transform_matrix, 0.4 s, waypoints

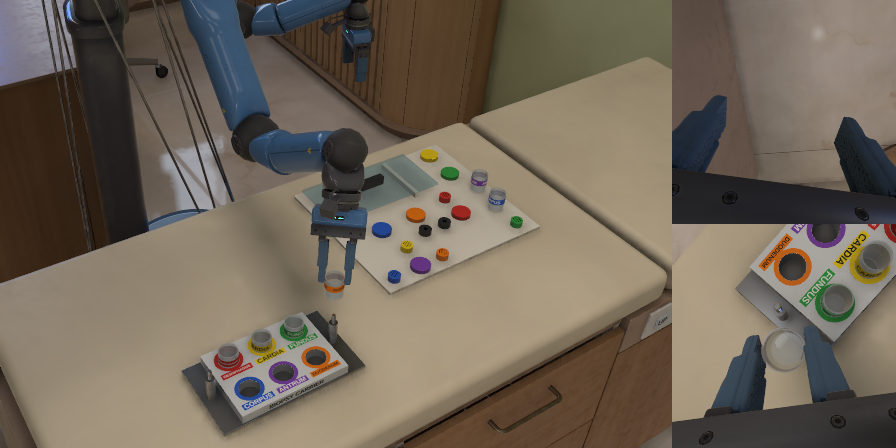R 199 -786 905, -20 -46 -87, -92 39 0, 35. L 529 67 816, 0 0 -100, 0 100 0, 94. Base. Camera -171 -1821 1925, 26 73 -63, 95 -30 4
right matrix: -0.335 -0.922 -0.196 0.199 -0.801 0.388 -0.456 -0.786 0.496 0.004 -0.868 0.905; gripper: 0.035
left matrix: -1.000 0.000 0.000 0.529 0.000 1.000 0.000 0.067 0.000 0.000 -1.000 0.816; gripper: 0.094
base: 0.000 0.000 0.000

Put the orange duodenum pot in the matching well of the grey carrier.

right matrix: -0.335 -0.922 -0.195 0.146 -0.798 0.387 -0.461 -0.866 0.500 0.001 -0.866 0.911; gripper: 0.032
